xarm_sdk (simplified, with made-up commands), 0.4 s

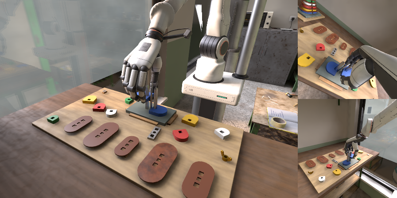R 547 -116 90, -1 1 -100, 100 -3 -1, 51, tips 21 32 176, 29 104 178, 5 105 178, -18 99 173, -39 102 155. Base. Camera 1054 184 380, -77 -44 -47, -51 86 1
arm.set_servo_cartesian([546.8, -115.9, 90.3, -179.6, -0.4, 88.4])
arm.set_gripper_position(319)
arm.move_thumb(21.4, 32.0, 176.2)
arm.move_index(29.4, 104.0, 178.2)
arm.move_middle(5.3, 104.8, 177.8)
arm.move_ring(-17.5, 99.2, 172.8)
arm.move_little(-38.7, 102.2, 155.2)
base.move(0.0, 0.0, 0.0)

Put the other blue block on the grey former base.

arm.set_servo_cartesian([546.5, -116.4, 53.0, -179.8, -0.3, 88.4])
arm.set_gripper_position(227)
arm.move_thumb(21.9, 46.9, 173.3)
arm.move_index(29.0, 93.8, 176.0)
arm.move_middle(5.5, 99.7, 176.6)
arm.move_ring(-17.6, 100.0, 172.8)
arm.move_little(-38.6, 102.6, 155.2)
base.move(0.0, -0.1, 0.0)
